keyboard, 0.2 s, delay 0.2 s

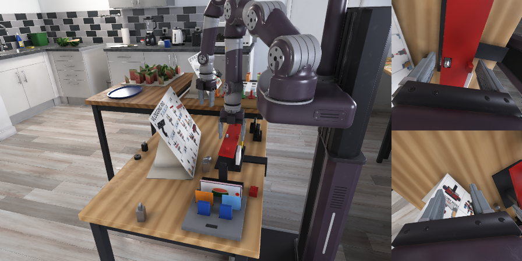R 40 426 1208, 0 100 -1, 77 0 -63, 52. L 138 499 968, 0 100 0, 96 0 -27, 84. Base. Camera 607, -2 43 90, 100 3 0

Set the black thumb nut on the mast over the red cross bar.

L> a17 r34 s6 q2
